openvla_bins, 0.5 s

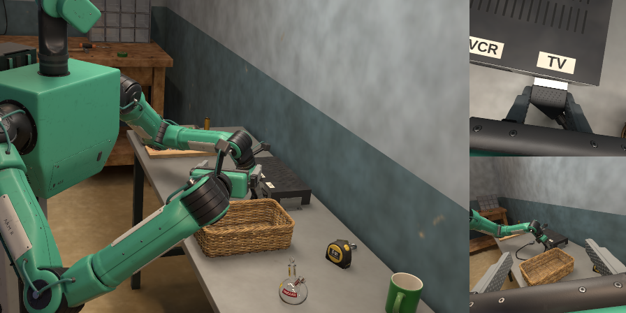R -7 26 1275, 23 -28 93, 97 8 -21, 110. L 76 127 1985, 31 80 51, 37 39 -84, 47. Camera 1689, 9 -92 -37

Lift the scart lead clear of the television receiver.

129 128 128 128 128 128 255 126 128 128 127 139 132 87
